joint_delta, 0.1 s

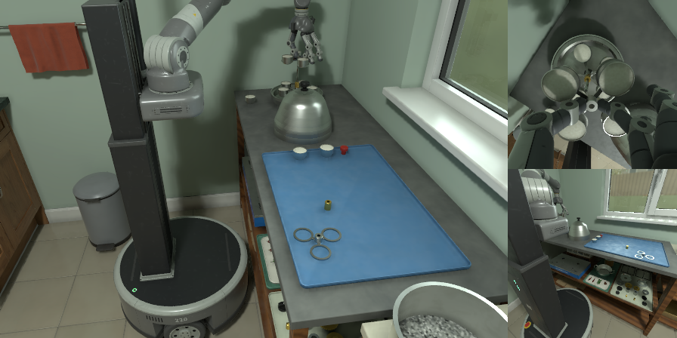R joints -58 61 -46 52 11 96 46, 624 457 1014, 0 -1 -100, 62 -79 1, 15, tips 0 -21 175, 30 95 176, 0 17 177, -30 95 176. Torso joints 782. Base. Camera 178 -1257 1508, 11 84 -54, 99 -14 -2

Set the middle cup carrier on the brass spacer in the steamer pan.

R500512505488509492512486t500519492i500500500m500470485r500500500 B500500500
